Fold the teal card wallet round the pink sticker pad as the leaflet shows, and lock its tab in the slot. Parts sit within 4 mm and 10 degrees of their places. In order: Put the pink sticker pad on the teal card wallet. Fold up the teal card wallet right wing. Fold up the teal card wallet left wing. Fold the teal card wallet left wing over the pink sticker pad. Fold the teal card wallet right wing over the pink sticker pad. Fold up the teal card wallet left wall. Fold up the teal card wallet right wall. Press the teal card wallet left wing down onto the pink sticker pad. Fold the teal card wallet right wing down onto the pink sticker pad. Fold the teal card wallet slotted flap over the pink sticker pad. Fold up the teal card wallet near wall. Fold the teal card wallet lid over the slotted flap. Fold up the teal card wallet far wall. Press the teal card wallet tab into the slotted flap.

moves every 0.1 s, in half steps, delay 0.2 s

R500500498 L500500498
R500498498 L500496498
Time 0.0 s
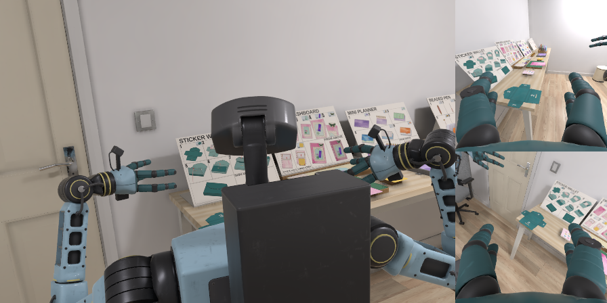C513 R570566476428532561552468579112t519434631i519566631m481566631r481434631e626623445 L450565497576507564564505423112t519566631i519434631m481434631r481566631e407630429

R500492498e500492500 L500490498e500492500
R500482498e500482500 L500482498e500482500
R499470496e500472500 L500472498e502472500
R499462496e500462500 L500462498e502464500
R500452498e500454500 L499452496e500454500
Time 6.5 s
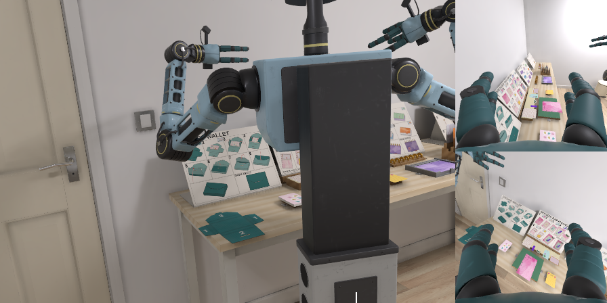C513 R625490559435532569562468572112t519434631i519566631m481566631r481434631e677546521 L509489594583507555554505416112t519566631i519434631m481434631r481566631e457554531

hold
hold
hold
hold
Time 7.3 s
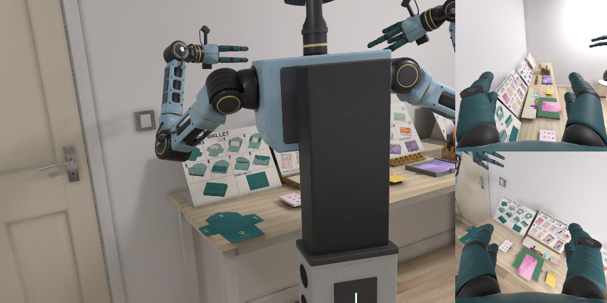C513 R624490558436532569562468572112t519434631i519566631m481566631r481434631e677546521 L508489593583507555554505416112t519566631i519434631m481434631r481566631e457554531

Rt500505500i500495500m500495500r500505500 L518524515484498500500t500489500i500511500m500511500r500489500
L536552533467498497500t500495501i500507502m500507502r500493502
Rt500505500 L554580552448496497500t500486503i500522504m500522504r500478504
Rt500504500i500496500m500496500r500504500 L567598561438494495500t500497499i500503499m500503499r500497499
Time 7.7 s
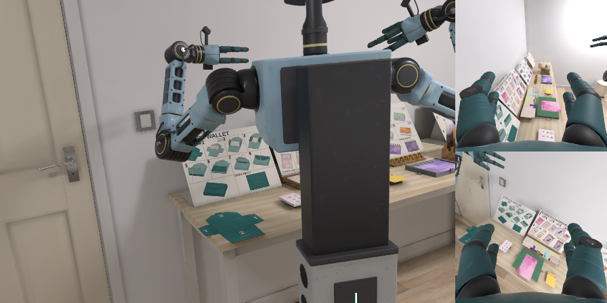C513 R624490559436532569562468572110t519437631i519563631m481563631r481437631e677546521 L510491595583509555555501416105t519560632i519439632m481439632r481561632e457554531

Rt500504500i500496500m500496500r500504500 L574612559432492498500t500499499i500499498m500499498r500501498e519500522
Rt500504500i500496500m500496500r500504500 L579618552431488503500t500501498i500496497m500496497r500504497e524500525
Rt500504500i500496500m500496500r500504500 L581622542432486507500t500495501i500507501m500507501r500493501e526500527
Rt500504500i500496500m500496500r500504500 L581624533435484510500t500482501i500527501m500527501r500473501e531500528
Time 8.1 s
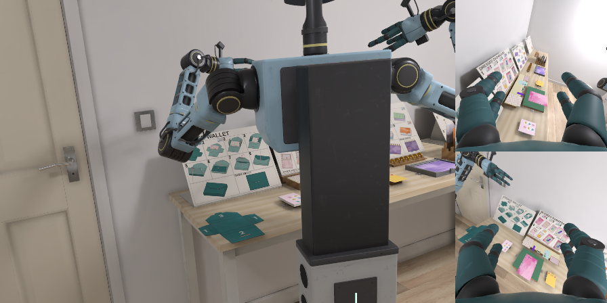C513 R624490559436532569562468572099t519443631i519558631m481558631r481442631e677546521 L521508605582526551557471423094t519556632i519445632m481445632r481555632e459554533

Rt500504500i500496500m500496500r500504500 L579628526437482514500t500497501i500506501m500506501r500494501e535504527
Rt500504500i500496500m500496500r500504500 L578630518440480515500t500505498i500493498m500493498r500507498e539506528
Rt500504500i500496500m500496500r500504500 L575632508443476521500t500510498e542508526
Rt500504500i500496500m500496500r500504500 L572634501448474524500
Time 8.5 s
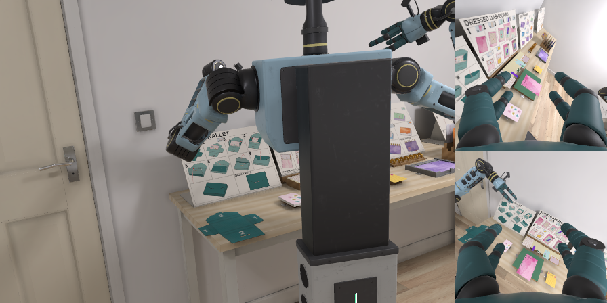C513 R625490559436532569562468572090t519448631i519553632m481553632r481447631e677546521 L535530611576549543565449444072t519547633i519459633m481459633r481541633e464554538

Rt500504500i500496500m500496500r500504500 L568636493451472527500
Rt500504500i500496500m500496500r500504500 L564638486453470529500
Rt500504500i500496500m500496500r500504500 L559640479458466532500i500499500
Rt500504500i500496500m500496500r500504500 L554642474463464537500m500499500r500501500e560518513
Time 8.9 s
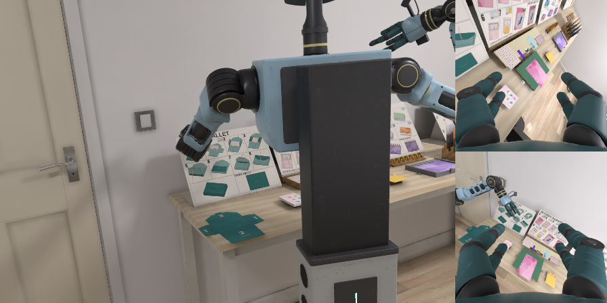C513 R625490559436532569562468572080t519452631i519549631m481549631r481451631e677546521 L547553612562570535578445471091t519554631i519447631m481447631r481553631e471556542

Rt500504500i500496500m500496500r500504500 L544644468471460543500e563520509
Rt500504500i500496500m500496500r500504500 L535644464477456546500e564522504
Rt500504500i500496500m500496500r500504500 L524640460488452550500e554514505
Rt500504500i500496500m500496500r500504500 L514634460499452551500e542498515
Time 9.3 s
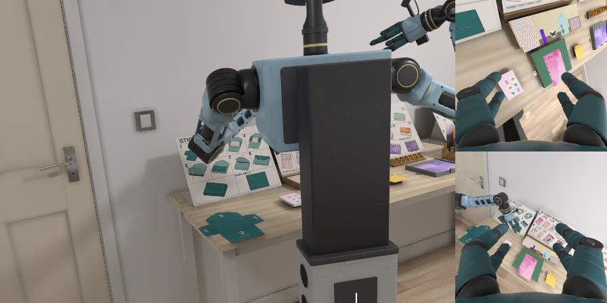C513 R625490559436532569562468572071t519457631i519545631m481545631r481455631e677546521 L555578608538588528592460501092t519554631i519446631m481446631r481554631e481558544

Rt500505500i500496500m500496500r500504500 L501622465513452552500e534484523
Rt500505500i500496500m500496500r500504500 L489610470523454548500e533476528
Rt500505500i500496500m500496500r500504500 L485586477527462541500e534478525
Rt500505500i500496500m500496500r500504500 L484564483525472531500e533482519
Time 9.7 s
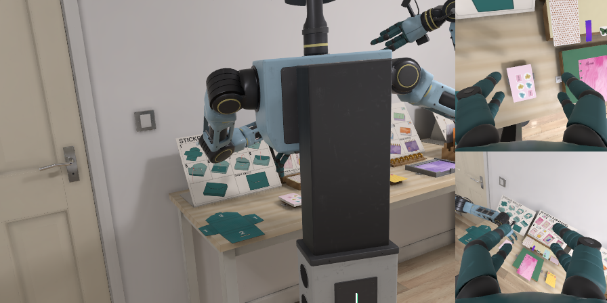C513 R625490559436532569562468572062t519463631i519541631m481541631r481459631e677546521 L557601602502594534595488528092t519554631i519446631m481446631r481554631e488559546

Rt500505500i500495500m500495500r500505500 L488536490518484519500e523490511
Rt500505500i500495500m500495500r500505500
Rt500505500i500495500m500495500r500505500
Rt500505500i500495500m500495500r500505500
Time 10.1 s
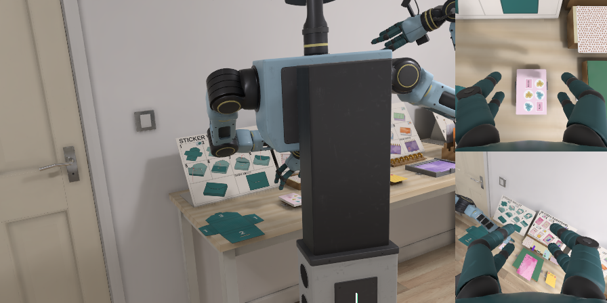C513 R625490559436532569562468572051t519469631i519536631m481536631r481464631e677546521 L554612600480587545591500542092t519554631i519446631m481446631r481554631e493556550

Rt500506500i500495500m500495500r500505500 L500498498500500500500
Rt500506500i500494500m500494500r500506500
Rt500506500i500494500m500494500r500506500
Rt500506500i500494500m500494500r500506500
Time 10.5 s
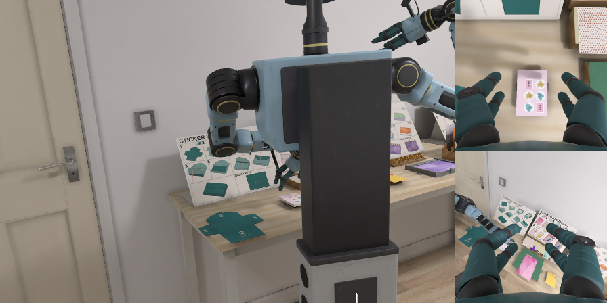C513 R625490559436532569562468572039t519475631i519530632m481530632r481470631e677546521 L554612600479587546591500542092t519554631i519446631m481446631r481554631e494556550

R497498495t500506500i500494500m500494500r500506500 L497498497
R496498493t500506500i500494500m500494500r500506500
Rt500506500i500494500m500494500r500506500
Rt500506500i500494500m500494500r500506500
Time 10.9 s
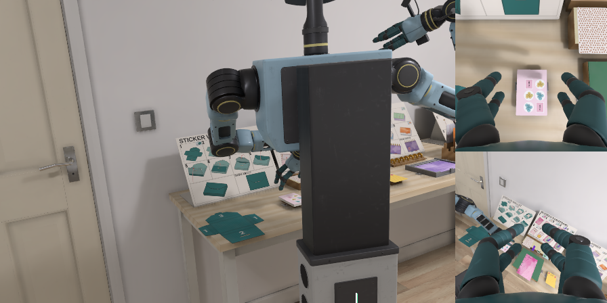C513 R625490558436532569562468572025t519483631i519524632m481524632r481476632e677546521 L554612600479587546591500542092t519554631i519446631m481446631r481554631e494556550

R497498497i500494500m500494500r500506500
Ri500494500m500494500r500506500
Ri500494500m500494500r500506500
Rt500501499i500498499m500498499r500502499
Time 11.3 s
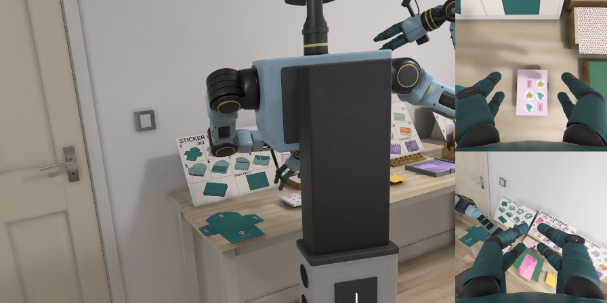C513 R625490558436532569562468572011t519489631i519517632m481517632r481483632e677546521 L554612600479587546591500542092t519554631i519446631m481446631r481554631e494556550

Rt500505498i500493497m500493497r500507497 L498508498
Rt500501500i500497500m500497500r500503500 L500522500e508492508
Rt500499501 L503540503e513486512
Ri500500501m500500501 L503554503e517486513
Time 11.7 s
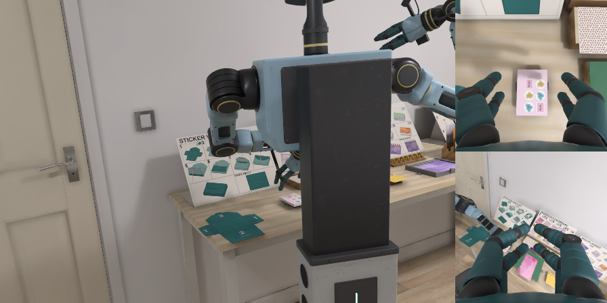C513 R625490558436532569562468572003t519492630i519511630m481511630r481489630e677546521 L554612600479587546591500542092t519554631i519446631m481446631r481554631e494556550

L501558504e519488510
L498550500e517488511
L498536498e512488510
hold
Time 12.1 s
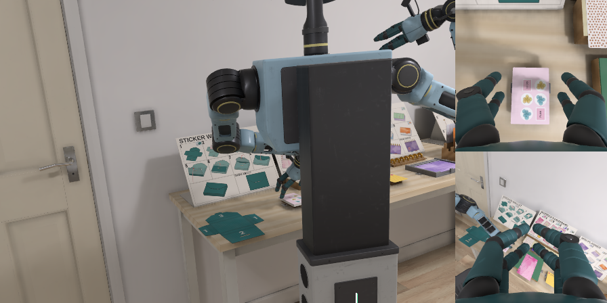C513 R625490558436532569562468572004t519490631i519510631m481510631r481490631e677546521 L555621601479586546591500542092t519554631i519446631m481446631r481554631e496554552

hold
hold
hold
Lt500487500i500512500m500512500r500488500
hold
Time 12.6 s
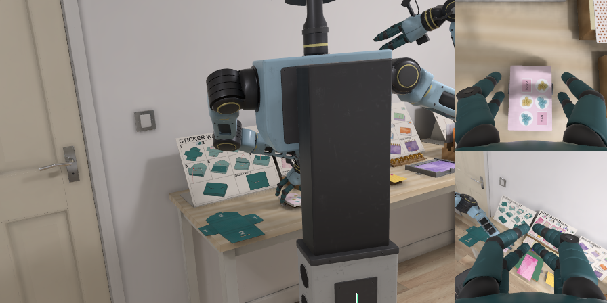C513 R625490558436532569562468572004t519490631i519510631m481510631r481490631e677546521 L555625601479586546591500542092t519554631i519446631m481446631r481554631e498553553

Lt500488500i500511500m500512500r500488500
Li500504500m500504500r500496500
Lt500497500i500505500m500499500r500501500
Lt500498500m500504500r500496500
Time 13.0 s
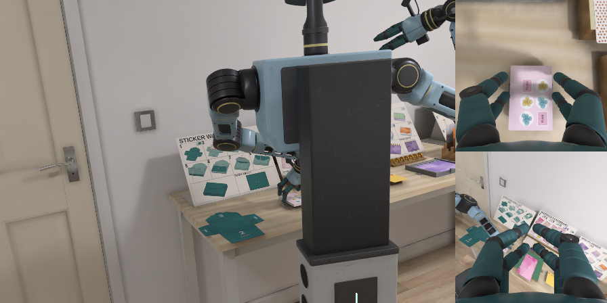C513 R625490558436532569562468572004t519490631i519510631m481510631r481490631e677546521 L555625601479587546591500542067t519541631i519457631m481456631r481544631e497552553

Lt500495500i500509500m500510500r500490500
Lt500492499i500512499m500516499r500484499
hold
Lt500503500i500496500m500505500r500495500
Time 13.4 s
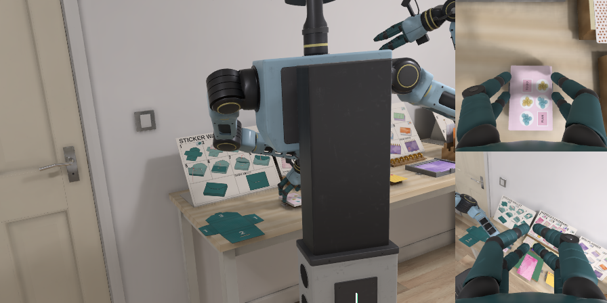C513 R625490558436532569562468572004t519490631i519510631m481510631r481490631e677546521 L555625601479587546591500542057t519537631i519463631m481457631r481543631e497553553

Lt500506501m500506500r500494500
Lm500507500
Lm500508500r500492500
Lm500509500r500491500
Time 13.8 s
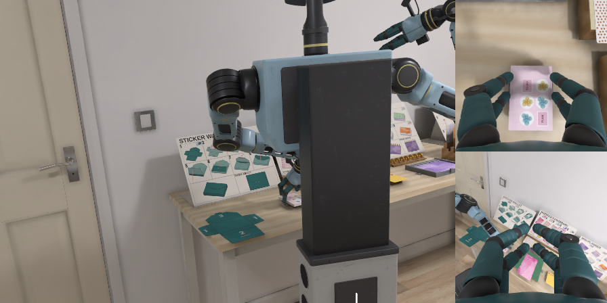C513 R625490558436532569562468572004t519490631i519510631m481510631r481490631e677546521 L555625601479587546591500542057t519537631i519464631m481457631r481543631e497553553

Lm500510500r500490500
hold
Lm500511499r500489499
L498492498m500512499r500488499
L498482498m500513499r500487499e500484510
L498468498m500514499e496472517
L500460498r500486499e496468519
L500468498m500515499r500485499
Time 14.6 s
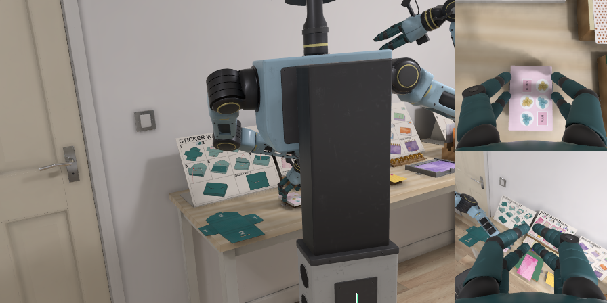C513 R625490558436532569562468572004t519490631i519510631m481510631r481490631e677546521 L555624601479587546591500542060t519538631i519462631m481457631r481543631e497552553

Lm500516499r500484499
Lm500517499
Lr500483499
Lm500518499r500482499
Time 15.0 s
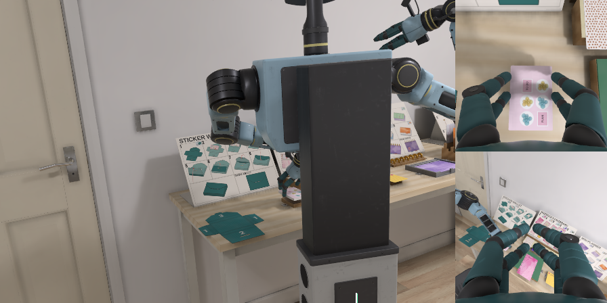C513 R625490558436532569562468572004t519490631i519510631m481510631r481490631e677546521 L555619601479586546591500542060t519538631i519462631m481457631r481543631e496548556

Lm500519498r500481498
R490502502495496503500 L492496493500508500500
R480510513488486511500 L478492484500520500500m500520498r500480498
R468518523478476519500 L462486476500536500500m500521498r500479498
R457524530471468525500 L450484468500548500500m500522498r500478498
R450528535465464528500 L443484463500556500500
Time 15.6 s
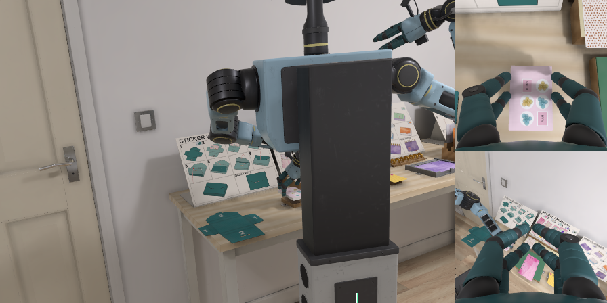C513 R624490559433533567560471574004t519490631i519510631m481510631r481490631e677546521 L554618600481586546592500538060t519538631i519462631m481458631r481542631e494547556

R448530536462464531500 L440488460498560500500m500523497r500477497
R447532538462464531500 L437490456498562500500r500476497
R447534536462464531500 L437494456498562500500m500524497
R443538537462464531500 L438496458500562500500m500525497r500475497
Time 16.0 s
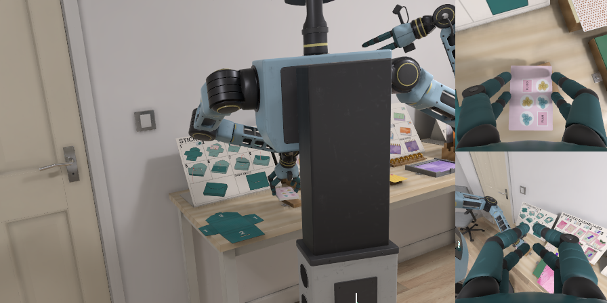C513 R616495565417532545546495588004t519490631i519510631m481510631r481490631e675550520 L546616595496586550600500509060t519538631i519462631m481458631r481542631e477542554

R440540536460464533500e499502496 L438496458500562500500
R436546536458466534500 L438496458500562500500m500526496r500474496
R434548535458468534500 L440496458500560500500m500527496r500473496
R426556535458470532500 L432498453498560500500r500472496
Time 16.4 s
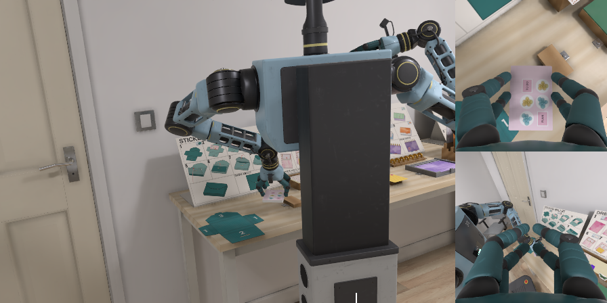C513 R606501571405523519524523594004t519490631i519510631m481510631r481490631e674551519 L536615588514586548596500473060t519538631i519462631m481458631r481542631e460535548

R412564536457472530500 L421500446498558500500m500528496e420464415
R399568536460474523500 L407504438498556500500m500529495r500471495e417472393
R391568536466480512500 L397508432500552498500e424480377
R389566535471486500500 L395514431500552498500m500530495r500470495e439478382
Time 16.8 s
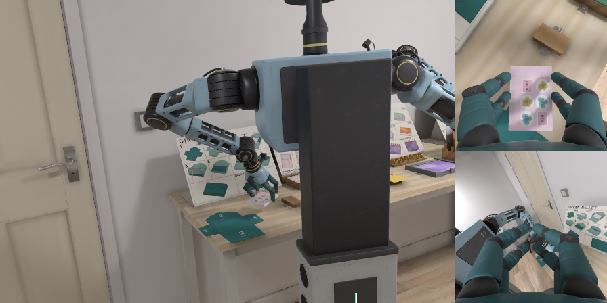C513 R594510577400505496499548588004t519490631i519510631m481510631r481490631e674551522 L525615580529587540581501441060t519538631i519462631m481458631r481542631e447527537

R389564535475490489500 L397526430500552498500r500469495e454480393
R398558530478494484500 L407532438500548500500m500531494r500469494e469484417
R414548527482496481500 L423534449500540500500m500532494r500468494e480490439
R438532518488500484500 L445526465500528500500e490496461
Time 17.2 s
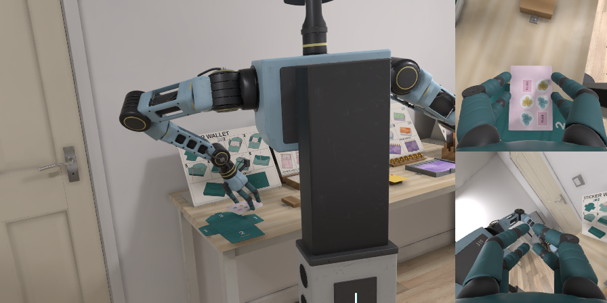C513 R575521583401500484488564576004t519490631i519510631m481510631r481490631e672549534 L508617569540587529559500419060t519538631i519462631m481458631r481542631e436524517

R465516510 Lm500533494r500467494
L488504490r500467493
R500500498500502498500 L497500497m500534493r500466493
Lm500535493
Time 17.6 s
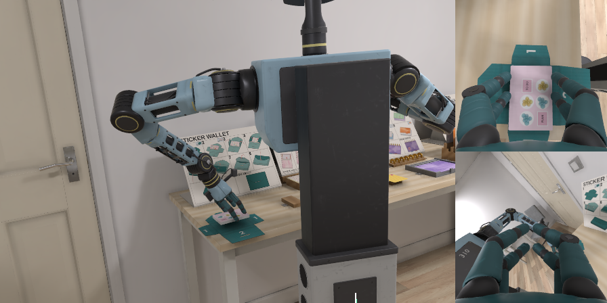C513 R563528587402506482492571570004t519490631i519510631m481510631r481490631e667550544 L498622562545587521543500410060t519538631i519462631m481458631r481542631e433523509

R502500498500500500500 Lr500465493
Lm500536492r500464492
hold
Lm500537492r500463492
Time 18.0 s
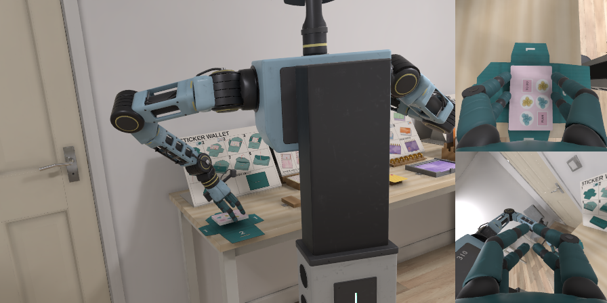C513 R562528587402507482493571570004t519490631i519510631m481510631r481490631e667550544 L497622561545587521542500409060t519538631i519462631m481458631r481542631e433523509

Lm500537491r500463491
L504498499m500538491r500462491
hold
Lm500539491r500461491
Lm500539490r500461490
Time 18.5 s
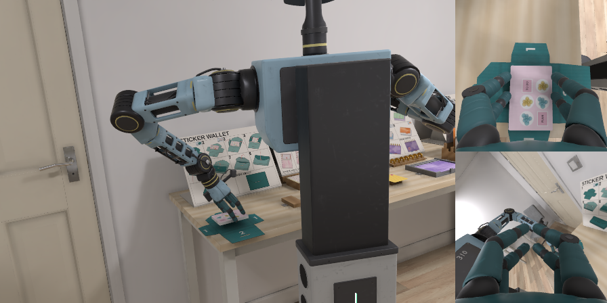C513 R562528587402507482492571570004t519490631i519510631m481510631r481490631e666550544 L497622561545587521542500409060t519538631i519462631m481458631r481542631e433523509

L500500498m500540490r500460490
hold
L502506500m500541489
L502512502r500459489
L505520503502502500500m500542489e505514513
L503524503e507520513
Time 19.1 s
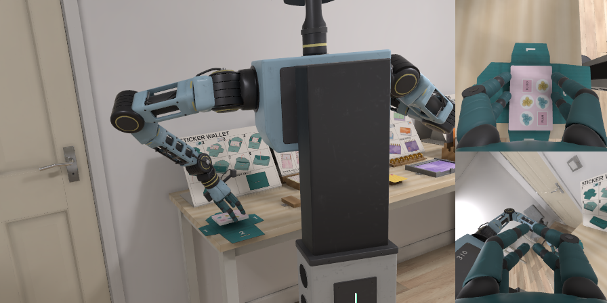C513 R562528587402507482492571570004t519490631i519510631m481510631r481490631e666550544 L497623562545587521542500409060t519538631i519462631m481458631r481542631e433523509

L502524500r500458489
L502518500500500500500m500543489
L500512498r500457489
hold
